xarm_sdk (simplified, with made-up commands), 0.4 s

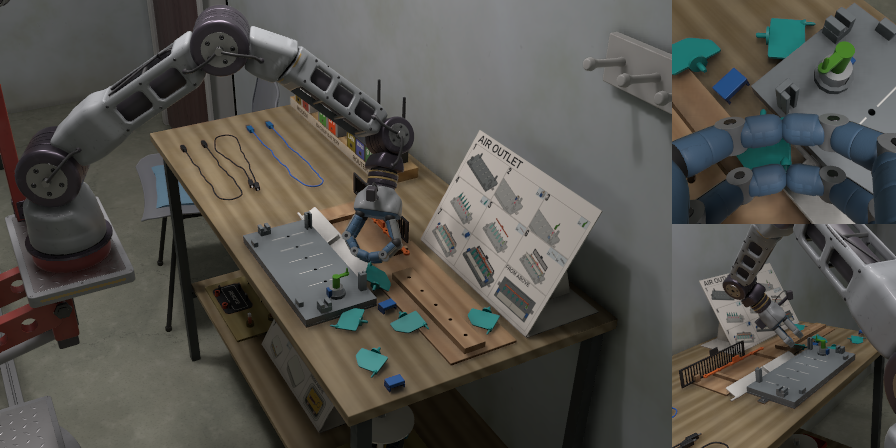R 815 -372 56, -42 -47 -78, -75 66 1, 0, tips 18 -7 130, 18 6 130, -18 8 131, -18 -6 132. Base. Camera 175 -1574 980, 37 77 -52, 90 -44 -1
arm.set_servo_cartesian([815.0, -372.4, 55.7, 179.3, -39.1, -131.0])
arm.set_gripper_position(0)
arm.move_thumb(18.3, -7.0, 130.3)
arm.move_index(18.4, 5.8, 130.3)
arm.move_middle(-18.4, 8.1, 131.3)
arm.move_ring(-18.4, -6.2, 131.6)
base.move(0.0, 0.0, 0.0)

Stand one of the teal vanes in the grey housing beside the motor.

arm.set_servo_cartesian([815.0, -372.4, 39.4, 179.2, -39.1, -130.9])
arm.move_thumb(18.3, -5.5, 129.3)
arm.move_index(18.4, 2.6, 128.4)
arm.move_middle(-18.4, 2.8, 128.5)
arm.move_ring(-18.4, -0.8, 128.6)
base.move(0.0, -0.1, 0.0)
